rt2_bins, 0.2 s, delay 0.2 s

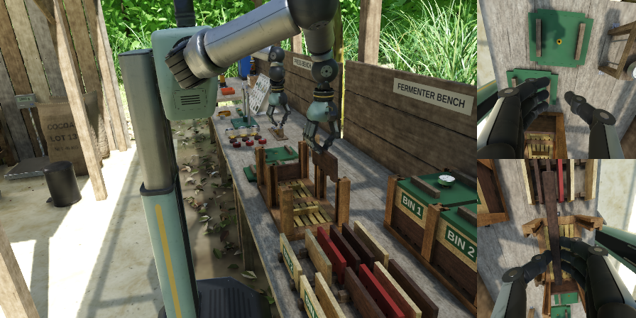R 436 -181 304, -6 -5 -100, -99 -10 6, 8, tips 0 -14 144, 23 11 146, 0 11 146, -23 12 146. L 405 433 218, 0 1 -100, 99 10 0, 24, tips 0 22 145, 23 -20 147, 0 -20 147, -23 -20 147. Base. Camera 152 -1165 690, 2 93 -38, 99 -6 -8

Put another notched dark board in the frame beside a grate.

0 132 166 128 128 128 128 255 128 128 128 128 128 128 128 128 128 128 128 128 128 128 128 128 128 128 207 128 128 128 128 128 128 128 128 128 128 128 128 128 128 128
